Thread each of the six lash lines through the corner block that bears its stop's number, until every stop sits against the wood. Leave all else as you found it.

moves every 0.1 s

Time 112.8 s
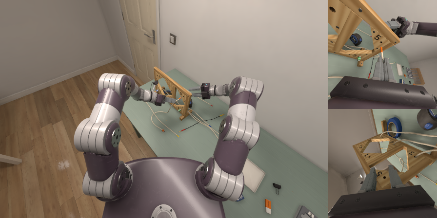C553 R545649394415542533530588464036e574577327 L517647373591540512537438431004e459569323 E500554

hold
hold
hold
hold
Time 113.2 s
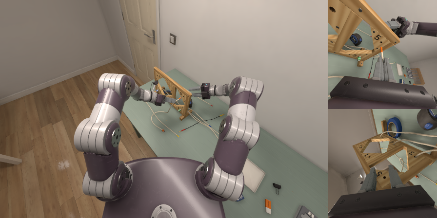C553 R545649394415542533530588464036e574577327 L517647373591540512537438431004e459569323 E500554

hold
hold
R498499499500500499490 L502500501501500499500
R496499498 L505501503
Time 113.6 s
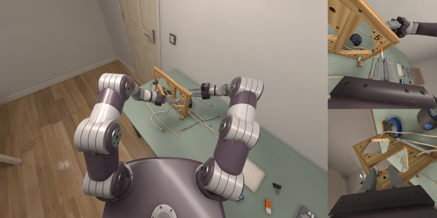C553 R545649394415542533530588464026e574577327 L517647373591540512537438430004e459569323 E500554

R495500498 L507501504501500499500
R495500498 L507500505
R495500498 L505499504
R495500498 L504499503
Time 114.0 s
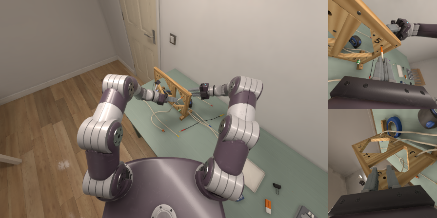C553 R543649394416542533530588464026e573577327 L520648375591539512536438430004e461571324 E500554

R495500498 L503499503
R495500498 L504499503
R495500498 L505499503
R495500498 L506499504
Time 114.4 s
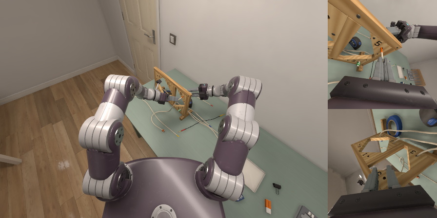C553 R541650393416542533530588464026e572576328 L522648377591539513536438430004e462572325 E500554

R495500498 L509498507
R495501498 L511498509
R495501498500499500500 L511499509
R495500497 L510499508
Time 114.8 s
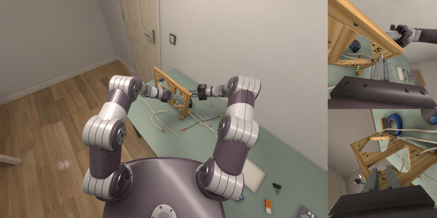C553 R539650393415542532530588464026e571577328 L527648381591539512536438430004e464575327 E500554

R496499498 L507499505
R496499498 L503499503
L501499500
hold
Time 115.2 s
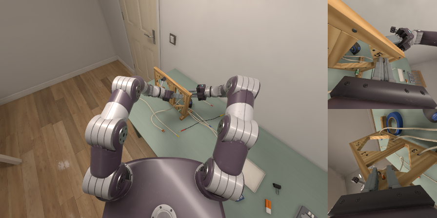C553 R538650392415542532530588464026e571576328 L529648383591539513536439430004e466576327 E500554

hold
L499499499
R499499499500500500474
hold
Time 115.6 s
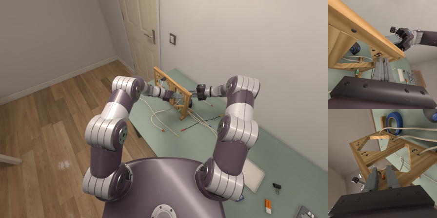C553 R538650392415542532530588464017e571576328 L529648383591539513536439430004e466576327 E500554

hold
hold
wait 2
L499499499500500499532
hold
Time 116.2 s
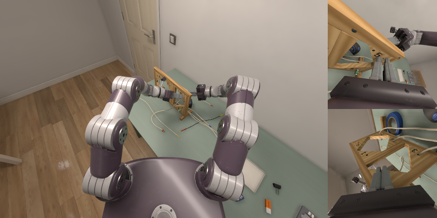C553 R538650392415542532530588464005e571576328 L529648383591539513536438430026e466576327 E500554

hold
hold
R503500502 L497498499
R508500505500501500500 L492496499
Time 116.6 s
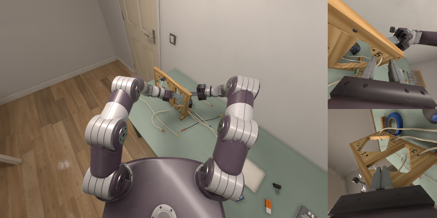C553 R539651393415542532530588464005e571577328 L528647383591538513536438430036e465576327 E500554

R519501506497504500500 L485493498
R532504504492508500500 L478488496500501501500
R542507495486514501500 L470486488503505502500
R548510481481520502500 L462487478507512503500
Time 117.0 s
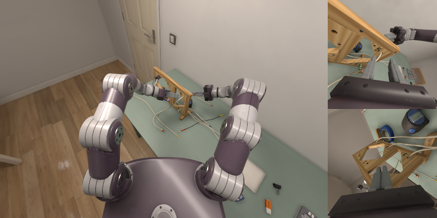C553 R553653393420546538522582447005e577579326 L518643379591540510534441427036e460572325 E500554

R551513468478523502500 L463498466512520503500
R554516459477524502500 L472515457516528503500
R556519453476524502500 L479526454517532502500
R556520449475525503500 L480528455517531502500
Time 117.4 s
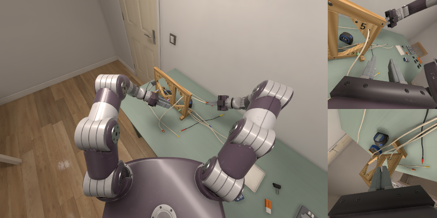C553 R577660376433558547495560420005e588573316 L507649363588544484503461408036e454572326 E500554

R552520445475525503500 L482523460514527501500
R549519441476526502500 L486514470511521501500
R547519439476526502500 L491508481507513501500
R546518439478525502500 L495503491
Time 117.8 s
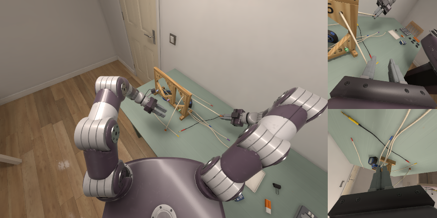C553 R597669352449571548460530414005e598568303 L502655353582548470480474405036e453574326 E500554

R546518438479525501500
R545518438479527500500 L499500499500501500500
R542517436479529499500
R539516435480530497500
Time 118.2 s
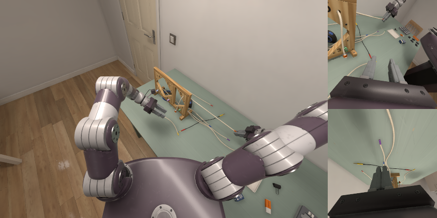C553 R616676326467583544427507432005e605566289 L501655352582548469479474406036e453574326 E500554

R539515437483526497500
R543515441488519497500
R540514451492511498500 L500499499
R531511463495505499500
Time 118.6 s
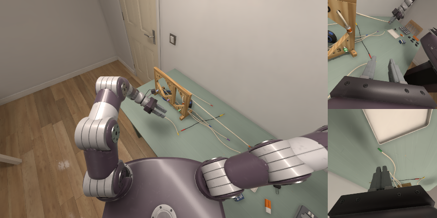C553 R632682304478590538413500451005e611568276 L501655353582548469479474406036e453575327 E500554

R519507476
R508502489499501499500
hold
hold
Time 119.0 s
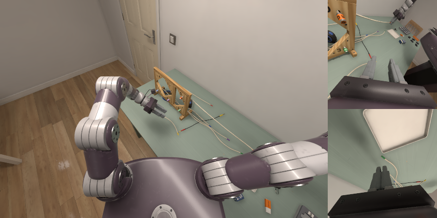C553 R635683300480591536412500452005e613570273 L501655353582548469479474406036e453575327 E500554

hold
R500500499
R501500497
R503500496
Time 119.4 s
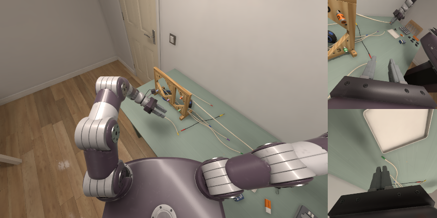C553 R636684300480591536413500452005e613571273 L501655353582548469479474406036e453574327 E500554

R504500495
R504500495
R503500495
R503500495
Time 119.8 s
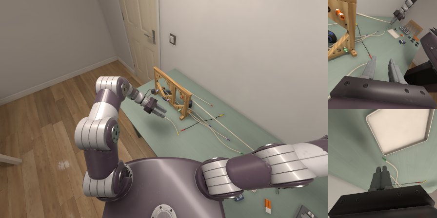C553 R637684298479591537413500451005e614572271 L501655353582548469479474406036e453574327 E500554

R504501495
R505501495
R498498500
hold
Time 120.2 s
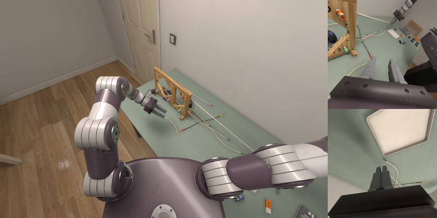C553 R638684298479591537413500451005e615573271 L502655352582548469479474406036e453574326 E500554

hold
hold
hold
hold
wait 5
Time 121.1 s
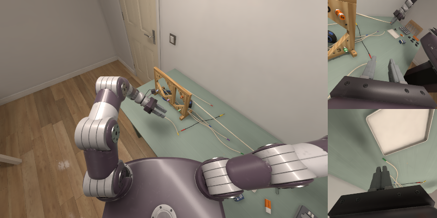C553 R637684298479591537413500451005e614572271 L501655352582548469479474406036e453574327 E500554

R499499500
R497500502
R491506507
R485514511
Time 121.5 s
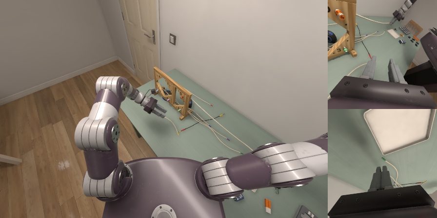C553 R635686300480591536413500452005e614572273 L501655353582548469479474406036e453574327 E500554

R479521515
R477524517
R480520514501500499500
R485514510501500499531
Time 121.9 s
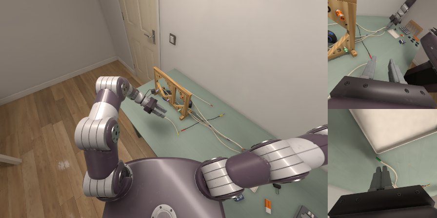C553 R627696306480591537413500451005e615578278 L501655352582548469479474406036e453574327 E500554

R492506505
hold
R499499499
R500497499
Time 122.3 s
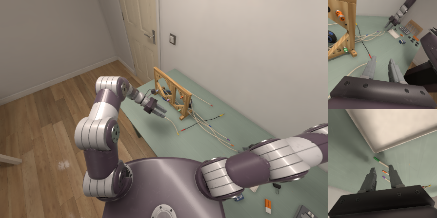C553 R626697308480591537413500451036e614579280 L501655353582548469479474406036e453574327 E500554

R500487500
R501473502501499500500
R499459509504497501500
R496451519507494503500
